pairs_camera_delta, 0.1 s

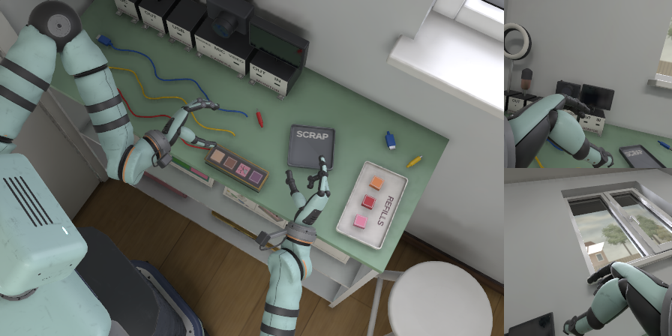R 109 0 1072, -20 -92 33, 77 -35 -53, 47, tips 12 -1 104, 13 79 105, 5 37 62. L -85 -92 1144, 89 9 45, -3 99 -13, 70, tips 13 2 105, 18 -81 105, 4 -81 105. Camera 1989, 0 -36 -93

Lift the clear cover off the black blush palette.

R: position x=-10 y=+6 z=+22 rotation rx=-5.5 ry=+0.7 rz=-7.8 grip=-1 thumb thumb_x=+0 thumb_y=+0 thumb_z=+0 index index_x=+0 index_y=+1 index_z=-1 middle middle_x=+0 middle_y=+0 middle_z=+1 | L: position x=+7 y=+14 z=+13 rotation rx=-0.5 ry=-1.3 rz=+5.3 grip=+1 thumb thumb_x=+0 thumb_y=+0 thumb_z=+0 index index_x=+0 index_y=+0 index_z=+0 middle middle_x=+0 middle_y=+0 middle_z=+0
